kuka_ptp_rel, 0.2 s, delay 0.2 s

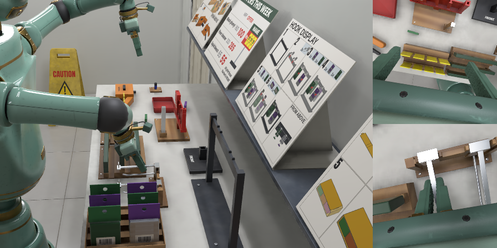R joints 93 9 -115 102 -151 84 -98, 462 -4 79, 44 0 -90, 0 -100 0, 7. L joints 121 72 -94 104 134 -117 71, 468 402 363, 26 0 -97, 0 -100 0, 110. Torso joints 361. Base. Camera 398 -1288 856, 14 89 -43, 99 -14 4

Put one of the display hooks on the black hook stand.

R: PTP_REL {A1 0.92, A2 0.27, A3 0.61, A4 0.52, A5 1.11, A6 0.33, A7 -0.56}
R: GRIP(0.0)
L: PTP_REL {A1 -0.03, A2 -0.04, A3 0.00, A4 -0.07, A5 -0.02, A6 0.03, A7 -0.05}
